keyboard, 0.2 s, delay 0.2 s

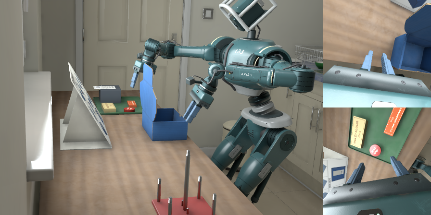R -93 439 2151, -28 96 -1, 69 21 69, 74. L 120 448 1629, -47 88 1, -23 -13 96, 26. Base. Camera 1376, 1 25 97, 100 -4 0

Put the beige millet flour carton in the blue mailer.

R> a39 f8 w10 k2 e7 l1 z10
